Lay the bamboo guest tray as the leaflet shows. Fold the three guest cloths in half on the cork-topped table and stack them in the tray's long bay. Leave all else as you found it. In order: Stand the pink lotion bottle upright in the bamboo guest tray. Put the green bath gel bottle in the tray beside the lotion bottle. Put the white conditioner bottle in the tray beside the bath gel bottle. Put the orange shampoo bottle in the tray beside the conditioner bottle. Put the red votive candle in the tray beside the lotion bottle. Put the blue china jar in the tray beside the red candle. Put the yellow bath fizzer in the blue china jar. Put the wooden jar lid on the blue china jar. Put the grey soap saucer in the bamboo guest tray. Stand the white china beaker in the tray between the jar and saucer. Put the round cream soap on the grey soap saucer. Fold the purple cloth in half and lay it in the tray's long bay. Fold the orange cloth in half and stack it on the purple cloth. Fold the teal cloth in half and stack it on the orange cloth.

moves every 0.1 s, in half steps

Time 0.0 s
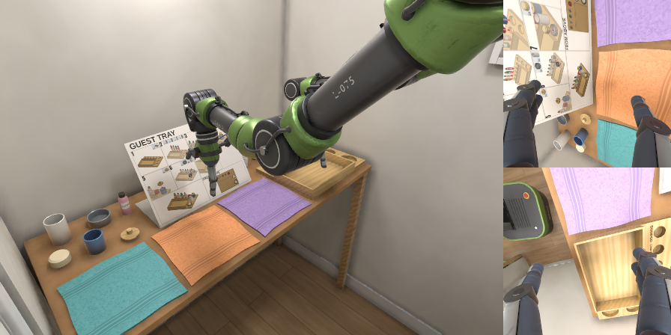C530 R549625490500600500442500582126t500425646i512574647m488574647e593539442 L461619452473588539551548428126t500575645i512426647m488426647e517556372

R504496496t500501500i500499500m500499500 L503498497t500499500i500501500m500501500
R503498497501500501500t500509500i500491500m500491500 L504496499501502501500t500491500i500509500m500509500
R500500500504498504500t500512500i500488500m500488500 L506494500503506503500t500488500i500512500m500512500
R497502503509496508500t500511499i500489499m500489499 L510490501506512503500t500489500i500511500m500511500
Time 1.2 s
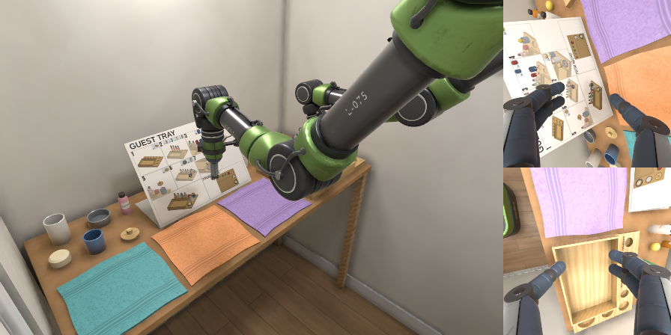C530 R547628493476595520433469568062t500460645i512539647m488539647e604558430 L469612454484580558516561422065t500541646i512459647m488459647e523564364

R514498489526474520500t500504500i500497500m500497500 L538474492509542511500t500497500i500504500m500504500
R517496486524472518500t500515498i500488499m500488499 L539474491509544511500t500492498i500507499m500507499
R521494481524472515500t500497501i500501501m500501501 L539474488506544511500t500481496i500515498m500515498
R522494477524470512500i500502500m500502500 L539474485504544513500t500494500i500504500m500504500
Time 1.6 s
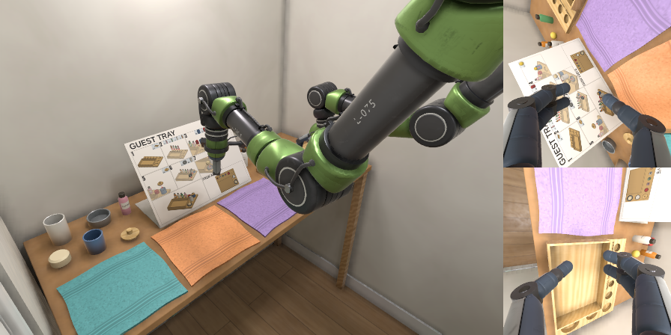C530 R549627492464590527429455554044t500470645i512531646m488531646e612567420 L474608453493576564495564423046t500531644i512468646m488468646e527568360

R527492473524470512500 L539476483504544513500t500506502i500497501m500497501
R531492469524468510500i500502500m500502500 L541476481504544513500t500511502
R535490467524468507500 L541476478503542514500
R538490464523468505500 L542476477503542514500
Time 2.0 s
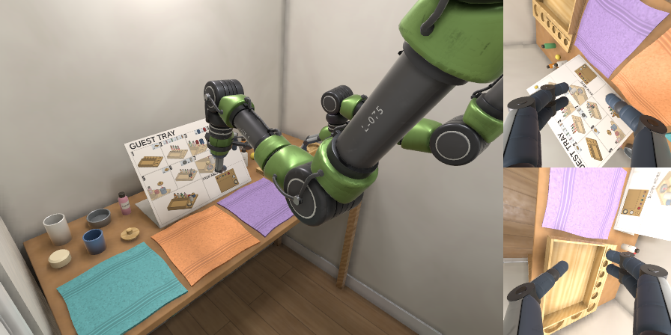C530 R554626487453583532423444531055t500463646i512536647m488536647e621574410 L482604450505575566469564430054t500536645i512465647m488465647e530571355

R541490461523466503500 L541478473500542514500
R545492457523466500500 L539480471500544514500
R548492454521466498500 L538480470499544516500
R552494453521466496500 L538482470499542516500
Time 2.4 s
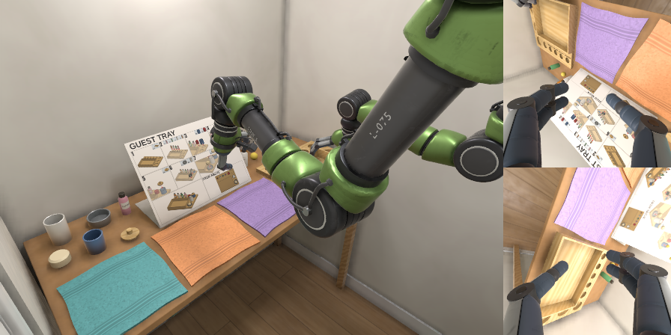C530 R560625480447578532419442509055t500463646i512536647m488536647e630579399 L488601445515576563448560440055t500537645i512465647m488465647e533573351

R555494450520466494500 L538482467499542516500
R557496447520466491500 L536482466497542517500
R562496446518466490500 L536484463496542516500
R563498444517466488500 L535484461495542517500
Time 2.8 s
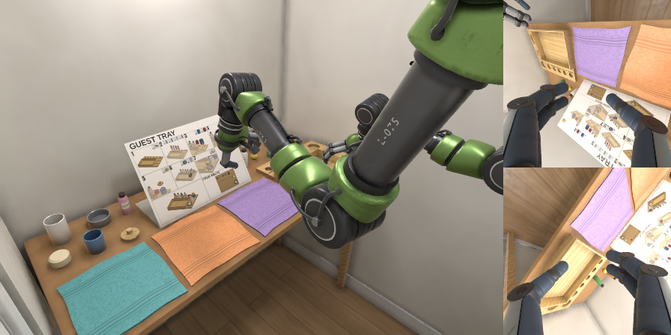C530 R568624473445578530417445489055t500463646i512536647m488536647e640581388 L494598441521578559432555452055t500537645i512465647m488465647e537575347

R566500441515466487500 L533484460495542517500
R569502441515466484500 L531484460495542517500
R571502438514466483500 L529484459495542517500
R574502438514468480500 L528486457493540518500
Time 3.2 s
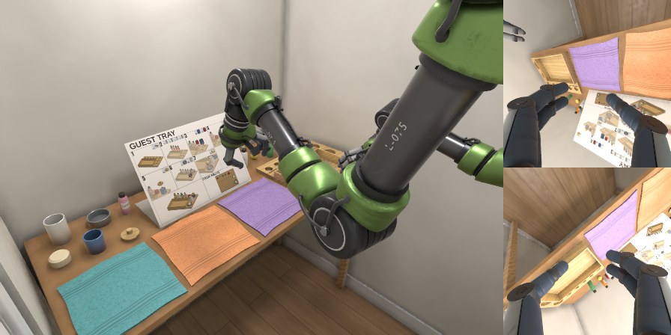C530 R579624463446580526417454469055t500463646i512536647m488536647e649581377 L499596434527582550417546468055t500537645i512465647m488465647e539577344

R576504437512468479500 L526484456493540518500
R577506435511468477500 L525486454490540518500
R581506434508468477500 L522486454490540518500
R583508433507470476500 L521486453490540518500
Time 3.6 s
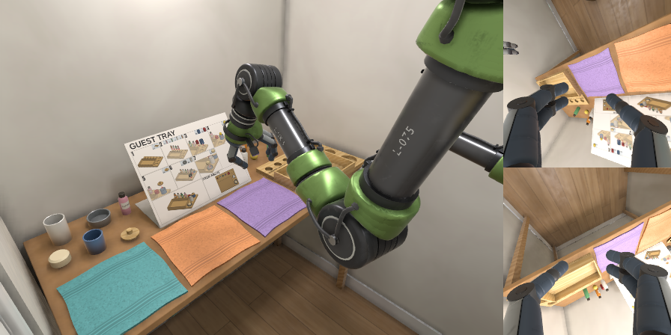C530 R594626452452585521420468449055t500463646i512536647m488536647e659578365 L503594426528588539407534489055t500537645i512465647m488465647e542578340

R584508434505470474500 L519486452490540518500
R586508433504470473500 L518484453489540520500
R588508433503470472500 L516484452489540520500
R590508431503472472500 L515484453489538520500
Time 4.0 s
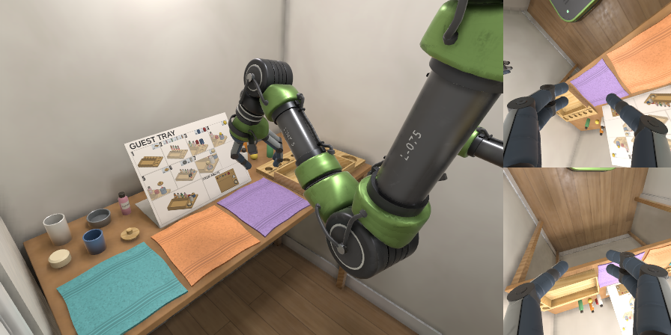C530 R608627441463592516426481435055t500463646i512536647m488536647e667573353 L506591418525593527403524509055t500537645i512465647m488465647e545579336

R593508431500472472500 L512484453488538521500
R594508430498474470500 L509484453488538521500
R594508430495476470500 L509482453488538521500
R594506430494478469500 L507482453488538521500
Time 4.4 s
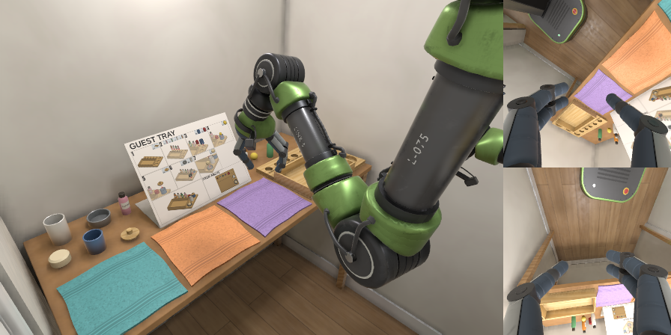C530 R624629429477597510434492425055t500463646i512536647m488536647e673566341 L507589410518597516405513528055t500537645i512465647m488465647e547580333

R593506431493480470500 L507480453486536523500
R587504434493482473500 L504480456486536523500
R579504440493486476500 L504480459488532521500
R569502447493490479500 L501482465487530519500
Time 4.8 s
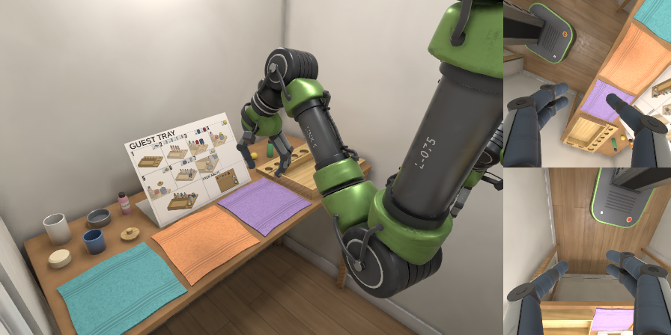C530 R638630419490599504441498419055t500463646i512536647m488536647e676558330 L508586403508600506411504546055t500537645i512465647m488465647e549580329

R559502454493494482500 L500484469490524516500
R548500463494496486500 L498488476492520511500
R536500471496498487500 L501490482493516510500
R525500480 L500492489
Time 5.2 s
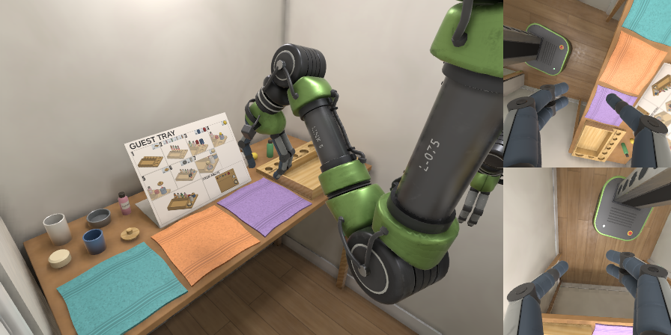C530 R646630413499600501443500418055t500463646i512536647m488536647e675553324 L508584399501600501417501556055t500537645i512465647m488465647e550581327

hold
R507500496499500499500 L500498497499502501500
hold
hold
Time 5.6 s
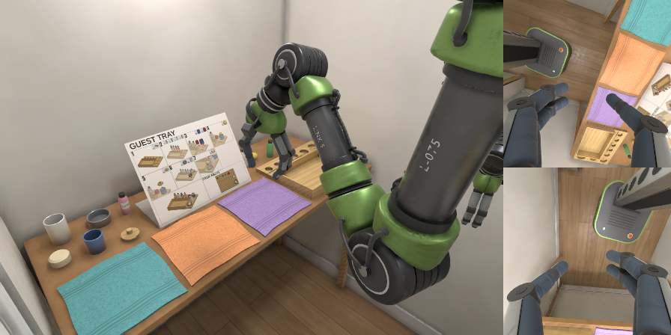C530 R647630412500600500443500418055t500463646i512536647m488536647e674552323 L507583399500600500418500557055t500537645i512465647m488465647e550581327

hold
B501501500
B505504500
B512511500
